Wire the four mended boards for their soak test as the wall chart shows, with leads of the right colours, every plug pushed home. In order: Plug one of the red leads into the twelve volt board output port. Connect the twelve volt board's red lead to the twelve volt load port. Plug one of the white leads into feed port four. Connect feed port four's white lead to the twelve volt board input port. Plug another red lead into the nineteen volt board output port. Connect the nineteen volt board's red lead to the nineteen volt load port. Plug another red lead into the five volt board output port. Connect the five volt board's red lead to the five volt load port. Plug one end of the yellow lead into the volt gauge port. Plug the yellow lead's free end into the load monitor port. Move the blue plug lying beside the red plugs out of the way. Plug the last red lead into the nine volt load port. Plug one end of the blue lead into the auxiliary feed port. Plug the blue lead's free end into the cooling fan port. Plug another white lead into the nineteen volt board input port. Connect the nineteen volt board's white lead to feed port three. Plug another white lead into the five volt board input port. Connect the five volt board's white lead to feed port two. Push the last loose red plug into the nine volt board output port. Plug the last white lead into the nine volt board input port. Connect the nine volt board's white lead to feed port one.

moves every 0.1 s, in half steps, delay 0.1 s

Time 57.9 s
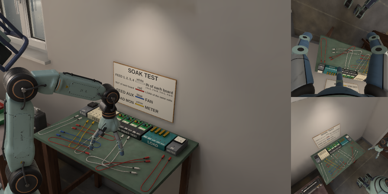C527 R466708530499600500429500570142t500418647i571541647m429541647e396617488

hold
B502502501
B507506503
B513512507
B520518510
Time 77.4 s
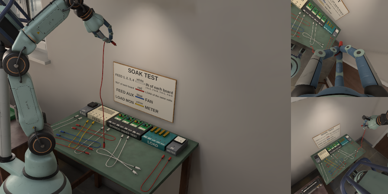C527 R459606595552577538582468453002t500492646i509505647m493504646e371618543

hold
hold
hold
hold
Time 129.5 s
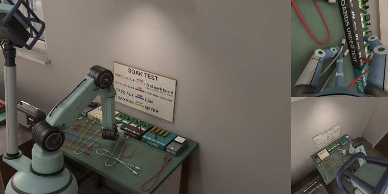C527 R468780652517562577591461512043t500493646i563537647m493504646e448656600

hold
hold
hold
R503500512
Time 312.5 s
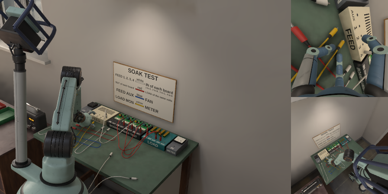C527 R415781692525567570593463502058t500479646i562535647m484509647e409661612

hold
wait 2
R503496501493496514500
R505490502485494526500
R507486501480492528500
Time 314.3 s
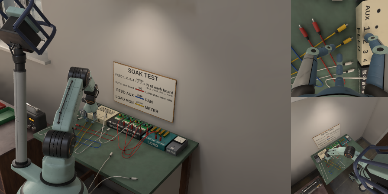C527 R415774691494599511596503527061t500479646i566538647m484509647e418663613

R489494465488498492500
R493494473494500496500
hold
hold
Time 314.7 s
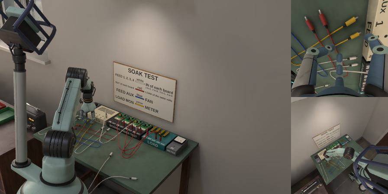C527 R413773685500600500596500528061t500479646i566538647m484509647e415663613

hold
R500518500500498500500
R500536500499498498500
R501536502497498499500
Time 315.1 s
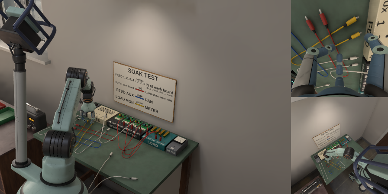C527 R413774685499600500596501528061t500479646i566538647m484509647e415664613

R501526502
R500516500
R500512500
R502510504
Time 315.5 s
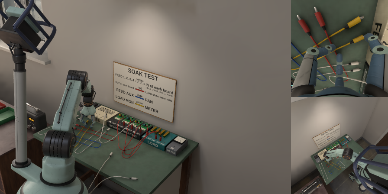C527 R413781686500600498596501529061t500479646i566538647m484509647e415668616

R502508504
R501506502i500501499
hold
hold
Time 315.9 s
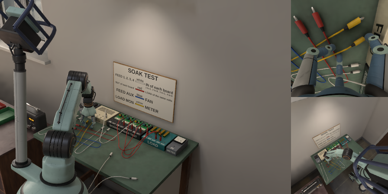C527 R413782686500600499596500529062t500479646i567538647m484509647e415669616

Ri499500500
Ri498499501
Rt500509501i498499502m507496501
Rt500510501i498498502m507496500
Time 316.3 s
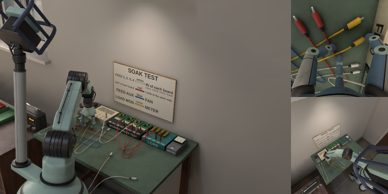C527 R413782686500600499596500529062t500479646i566539646m484509647e415669616

Rt500512499i498498502m508495499
Rt500508498m507496497
R500500500500500500500
Ri498499500m503498499
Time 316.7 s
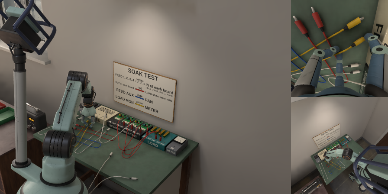C527 R414782686500600499596500529047t500492646i566538647m492505646e415669616

Ri499500499
Ri501501498
Ri502502497
hold
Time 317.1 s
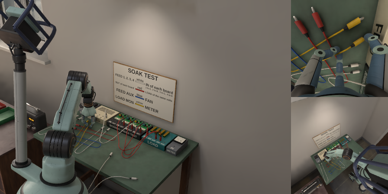C527 R414782686500600499596500529045t500493646i566538647m493504646e415669616

Ri501501500
Ri500500501
Ri499499502
hold
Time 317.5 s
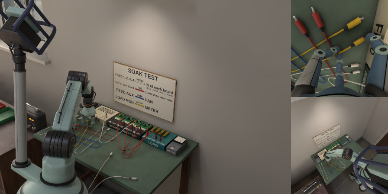C527 R414782686500600499596500529046t500493646i568539645m493504646e415669616

R500500500503500501500
R499500498516500506500
R500498496529500512500
R502494495535500511500
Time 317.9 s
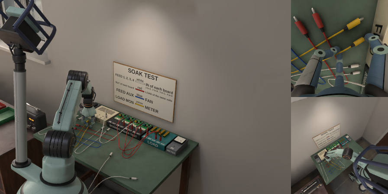C527 R413782686498600504596501529045t500493646i567538647m494504646e416667615

R502494495537498506500
R501496497538498501500
R502496499536498498500
R501498502534498494500
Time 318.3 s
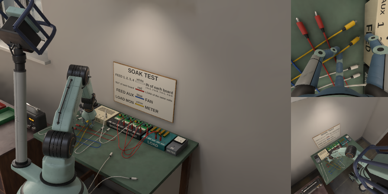C527 R413781686493595531595497530045t500493646i566538647m494504646e419657609

R501498506535500491500
R501498506536504487500m501499499
R501500506535506485500
R501502506530506485500
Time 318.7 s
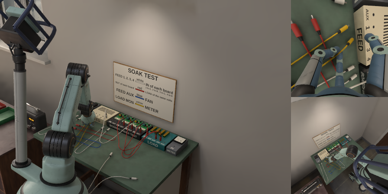C527 R414780688499584555595483527045t500493646i566538647m493504646e418655607

R500500504518504490500
hold
hold
R500500500
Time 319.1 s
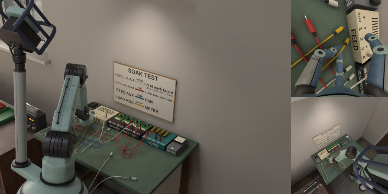C527 R414780689507575566594473521045t500493646i566538647m493505646e415656608

hold
R501500502507502495500
R499502503518506490500
R497504503521508489500
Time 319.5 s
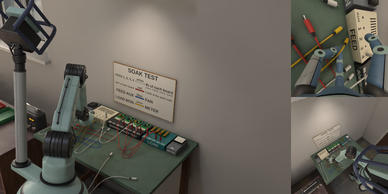C527 R415780689510572569593469519045t500493646i566538647m493505646e415656609

R499504503522508486500
R501502502516506491500
hold
R500498500502500499500
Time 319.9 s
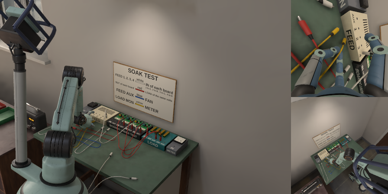C527 R415780690518562576592461510045t500493646i566538647m493504646e411661612

hold
hold
hold
hold
R505500517
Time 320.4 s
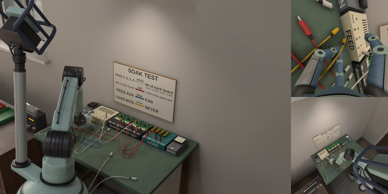C527 R414780690518561577591461510045t500493646i566538647m493504646e411661612

R508500534
R507502525
hold
hold
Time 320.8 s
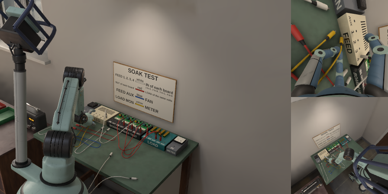C527 R416780695518562577591461510045t500493646i566538647m493504646e412662613

hold
hold
R502500514
R504500524
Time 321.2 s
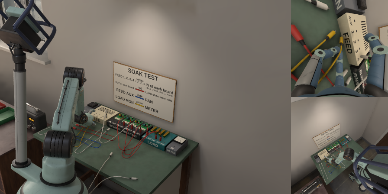C527 R416780695518561577591461510045t500493646i566538647m493504646e412662613

R504500515
R502498504
hold
hold
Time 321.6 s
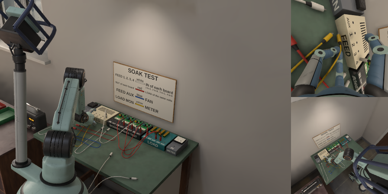C527 R416780698518561577591461510045t500493646i566538647m493504646e412663613

hold
Ri496498500
Ri485491504
Ri484491504
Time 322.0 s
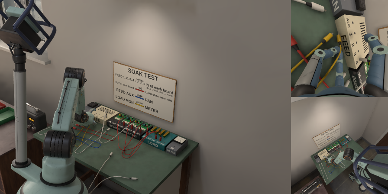C527 R416780698518561577591461510043t500493646i564537647m493504646e412663613

Ri484491503
Ri484491501
Ri484491500
Ri486492500
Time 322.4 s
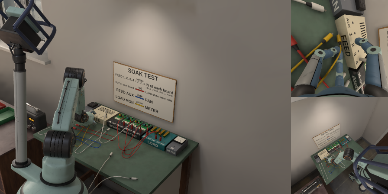C527 R416780698518561577591461510028t500493646i543525651m493504646e412663613

Ri488493500
Ri489493500
Ri489493499
Ri489493499
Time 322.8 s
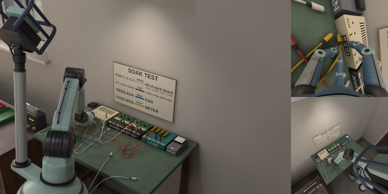C527 R416780698518561577591461510016t500493646i528516651m493504646e412663613

Ri489494498
Ri489494498
Ri489494497
R500496500i489494497
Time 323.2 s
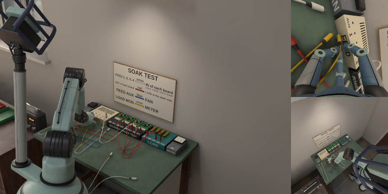C527 R416780698518561577591461510006t500493646i515509649m493504646e412663613

Ri492495497
R500496500
R501496502
R500492500
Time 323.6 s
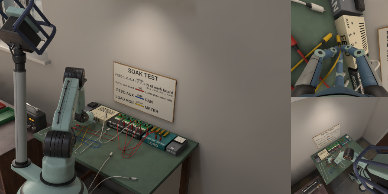C527 R416779698518561577591461510002t500493646i511505648m493504646e412663613

R498488496495498504500
R498480490490496507500
R498472486489494509500
R496466486491494508500
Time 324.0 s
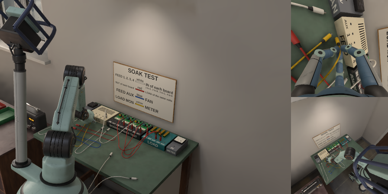C527 R416776696514565574592464513002t500493646i511505648m493504646e413659611

R496462486489494509500
R496460486489494509500
R496460486488494507500
R496460485488494507500
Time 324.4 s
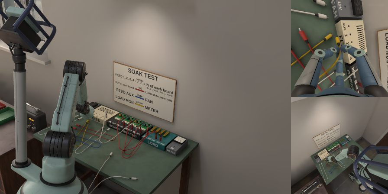C527 R415768693507572569594472520002t500493646i510505648m493504646e416651604

R496458485488492507500
R496460485487492506500
R495458483487494506500
R495458483487494506500
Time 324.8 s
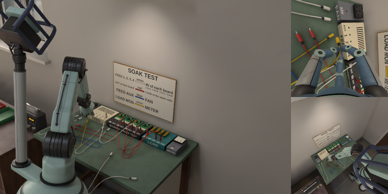C527 R413759689500578563594478527002t500493646i511505648m493504646e417643597

R493460483488492503500
R496462485488494503500
R495462483487494501500
R494460481487494499500
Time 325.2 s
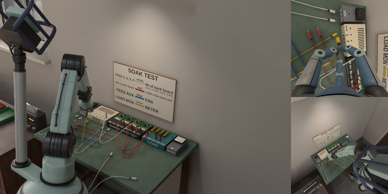C527 R412750685494583556593484533002t500492646i510505648m493504646e418637590

R491458480485494500500
R491460480486494502500
R491460480487492499500
R492460482487492499500
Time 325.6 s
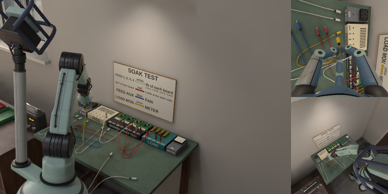C527 R410742680492588546591488539002t500492646i510505648m493504646e417633584

R491462480486494497500
R491464480486494497500
R491462480488494497500
R491464480487494495500
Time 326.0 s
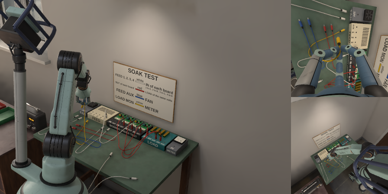C527 R408733676492593537589490545002t500492646i510505648m493504646e417630579

R492464482487494495500
R492464482487494495500
R491464480487496495500
R491466480486496493500
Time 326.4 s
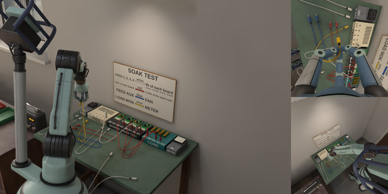C527 R407725671494596528586491550002t500492646i510505648m493504646e416628576

R493464483486496493500
R491462484488496492500
R491446478493496494500
R490422472501498497500
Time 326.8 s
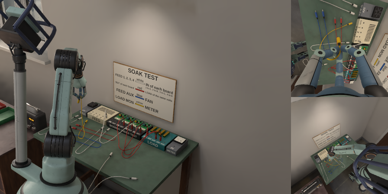C527 R405717667499598519584491553002t500492646i510505648m493504646e414626574

R489406470509500501500
R491398473516500502500
R494396481520500500500
R497396488522500499500
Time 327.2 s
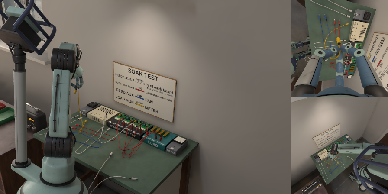C527 R403696661498596528584486553002t500492646i510505648m493504646e415621561

R499396492522500501500
R499394492520500502500
R499394494520500502500
R499392494522500501500
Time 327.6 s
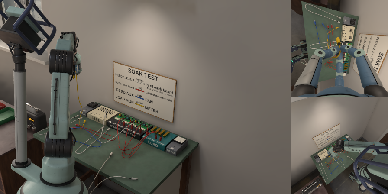C527 R402672660498590543584478550002t500492646i510505648m493504646e416618548

R499394494522500501500
R499400494522500501500
R498434496513500501500
R499474498504500500500
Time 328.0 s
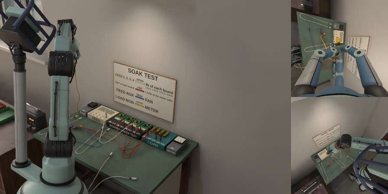C527 R402650659497582558584471545002t500492646i510505648m493504646e418617539

hold
hold
hold
R500498500
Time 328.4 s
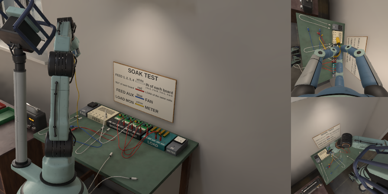C527 R402649659497581558584471545002t500492646i510505648m493504646e418617539

hold
R500498500
hold
hold
hold
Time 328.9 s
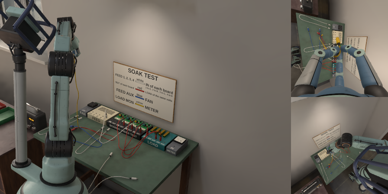C527 R402648659497581558584471545002t500492646i510505648m493504646e418617539

hold
R499498498513500501500
R500498496527500502500
R501496493529500501500
R500496496529500501500
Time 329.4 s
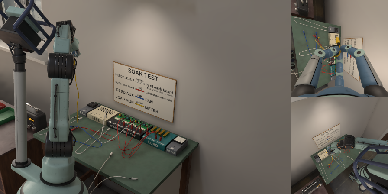C527 R402648658497574568584466541002t500492646i510505648m493504646e419617533

R499498498530500500500
R500496496527500502500
R501488497504500500500
R502482499482500499500
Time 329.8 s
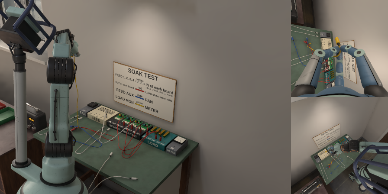C527 R402647658497560580585459534002t500492646i510505648m493504646e421618523

R500484504476498499500
R499492503485498500500
hold
hold
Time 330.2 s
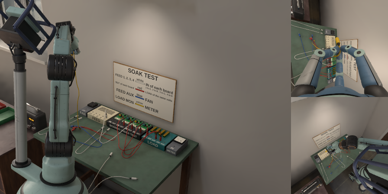C527 R402644658496569572584464540002t500492646i510505648m493504646e420617529

hold
hold
hold
hold
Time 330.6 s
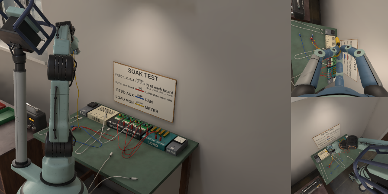C527 R402644658496569572584463540002t500492646i510505648m493504646e420617529

hold
R517498488496502500500
R535494476493504499500
R542490471491504499500
R542486471489504500500
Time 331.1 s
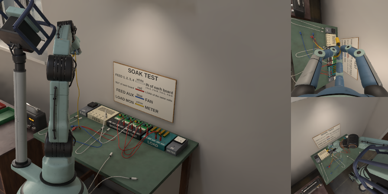C527 R406644656497571570585464539002t500492646i510505648m493504646e420617527

R535474476491506499500
R527464482491506499500
R517454488489504500500
R509448496489504500500
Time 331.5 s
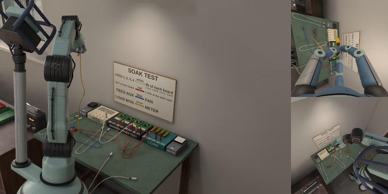C527 R414638650499576565586467539002t500492646i510505648m493504646e419617526

R506446499491506499500
R504444500491506499500
R504446498491504499500
R504450498491504499500
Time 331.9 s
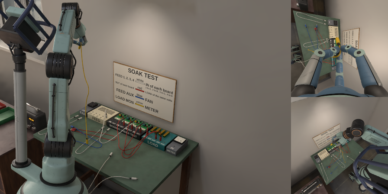C527 R415626649502580559588470538002t500492646i510505648m493504646e418617535

R504448498491504499500
R504446500492504501500
R504444500490504502500
R504450500491504499500
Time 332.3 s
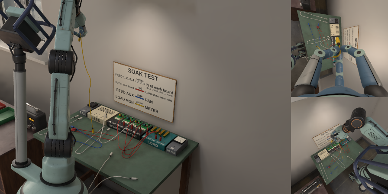C527 R416614648503584554589473538002t500492646i510505648m493504646e416618548

R503472501
R500492500497502499500
hold
hold
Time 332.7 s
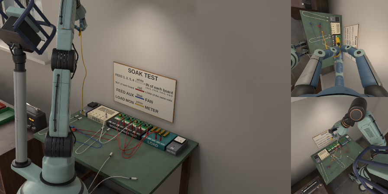C527 R417608648504586550589475537002t500492646i510505648m493504646e414622563

hold
hold
hold
hold
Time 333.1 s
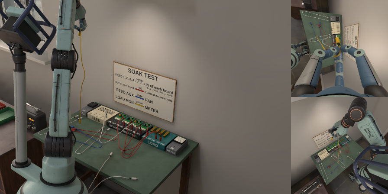C527 R417608648504587550589475537002t500492646i510505648m493504646e414622563

hold
hold
hold
hold
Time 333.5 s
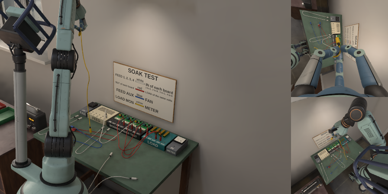C527 R417608648504587550589475537002t500492646i510505648m493504646e414622563

hold
hold
hold
hold
